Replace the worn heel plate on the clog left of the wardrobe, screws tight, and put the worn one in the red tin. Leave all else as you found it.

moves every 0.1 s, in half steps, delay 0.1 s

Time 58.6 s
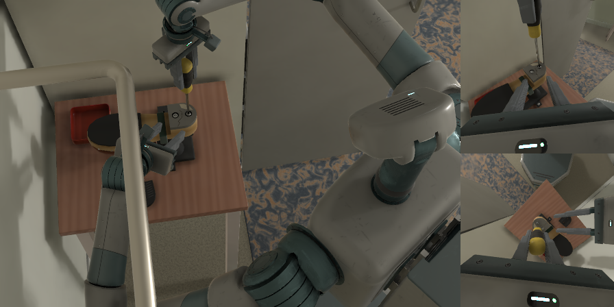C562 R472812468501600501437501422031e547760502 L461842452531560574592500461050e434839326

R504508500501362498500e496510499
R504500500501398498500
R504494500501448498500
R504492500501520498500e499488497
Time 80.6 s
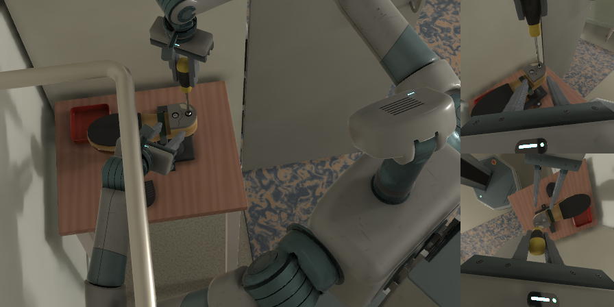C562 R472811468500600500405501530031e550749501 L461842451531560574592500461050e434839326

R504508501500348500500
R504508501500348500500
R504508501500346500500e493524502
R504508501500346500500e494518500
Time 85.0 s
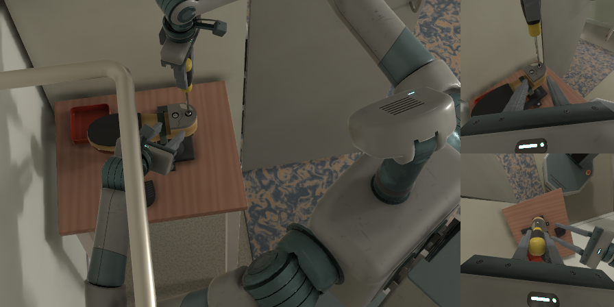C562 R472811468500600501478501403031e548755502 L461842452531560574592500461050e434839326

hold
hold
hold
hold
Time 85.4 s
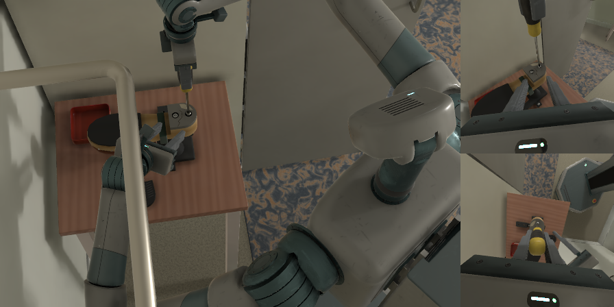C562 R472811468500600501514501401031e548756502 L461842452531560574592500461050e434839326

hold
R504498501
R504492501501506498500
R504490501501544498500
R504490500501590498500e498482495
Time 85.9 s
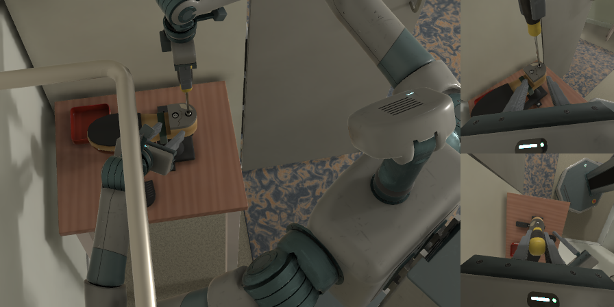C562 R472811468500600501513501401031e548756502 L461842452531560574592500461050e434839326

R506490500503626499500
R505494498502642501500
R503496499502648501500
R503498499500652500500e503488499
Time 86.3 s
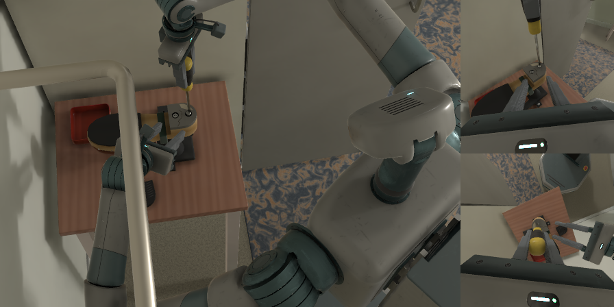C562 R472810468501600501450501413031e548753501 L461841451531560574592500461050e434839326

R503498499500652500500
R504498500500652500500e503478497
R504498500500652500500
R503496499502652501500
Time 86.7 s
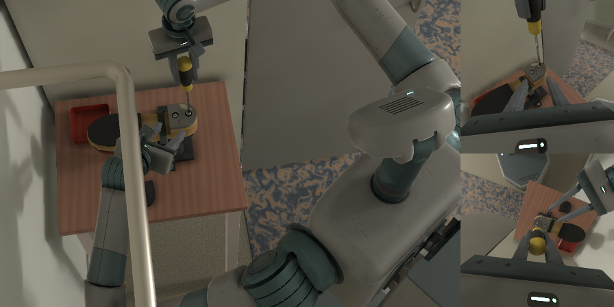C562 R472810468502600500403501478031e549751501 L461842452531560574592500461050e434839326

R503498499500652500500e503480497
R503498499500652500500
R502498501500652500500
R504498500500652500500e506476496
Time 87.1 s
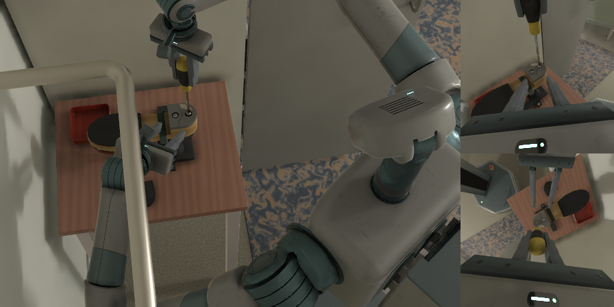C562 R472810468501600499418501557031e550747501 L461842452531560574592500461050e434839326

R504498500500652500500
R504498500500652500500
R503496499500652500500e503472492
R503498499500652500500
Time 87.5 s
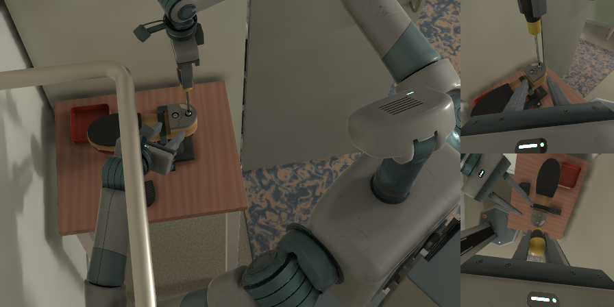C562 R472810468500600499487501599031e551743500 L461842452531560574592500461050e434839326

R502496501500652500500e502466488
R503498499500652500500
R504498501500654500500
R502498501500652500500e501466485
